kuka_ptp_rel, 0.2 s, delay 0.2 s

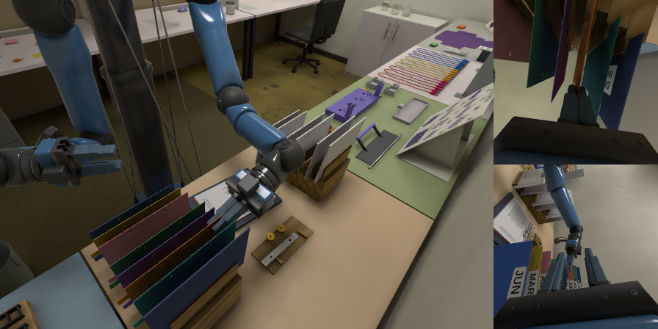R joints 52 -3 127 101 -106 35, 385 -267 270, 54 84 0, 0 0 100, 32. L joints -19 40 63 71 -76 -69, 629 -184 208, 1 -97 -26, 100 2 -6, 5. Torso joints 675. Base. Camera 869 -364 656, -50 53 -68, 70 72 5

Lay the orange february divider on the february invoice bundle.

L: PTP_REL {A1 0.77, A2 1.21, A3 4.53, A4 -0.90, A5 -2.66, A6 5.25}
L: GRIP(0.3)
